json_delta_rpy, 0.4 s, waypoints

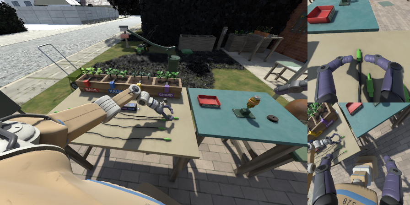R 360 -178 1218, 37 24 -90, -13 -94 -31, 126, tips 0 -74 146, 0 74 147. L 556 141 832, 31 -77 -55, -93 -37 0, 24, tips 0 21 130, 0 -20 130. Base. Head 29 42. Camera 96 40 1360, 65 35 -67, 48 -88 0

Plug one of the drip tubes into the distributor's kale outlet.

{"right": {"position": {"x": 0.3, "y": -1.0, "z": -0.3}, "rotation": {"roll": 0.0, "pitch": -0.1, "yaw": 0.0}}, "left": {"position": {"x": 7.2, "y": -15.4, "z": -31.2}, "rotation": {"roll": 0.1, "pitch": 0.1, "yaw": -0.3}, "thumb": {"thumb_x": 0.0, "thumb_y": 0.2, "thumb_z": -0.2}, "index": {"index_x": 0.0, "index_y": -0.4, "index_z": -0.1}}, "base": {"forward": 0.1, "left": -0.1, "turn_left": 0.0}}
